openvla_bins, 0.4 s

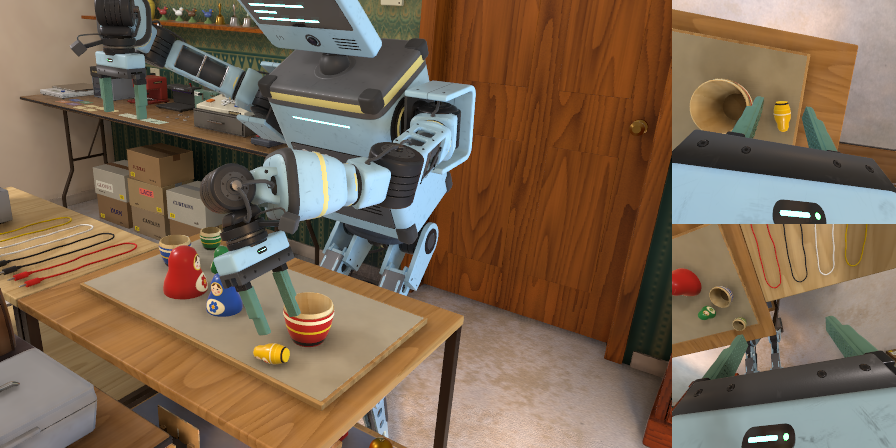R -463 -250 1304, -3 93 35, -80 -24 56, 110. L -88 142 906, 35 93 10, -63 31 -71, 55. Base. Camera 551, 3 -93 -35

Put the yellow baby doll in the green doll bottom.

128 128 128 128 128 128 255 121 137 135 115 87 109 128 128 128 128
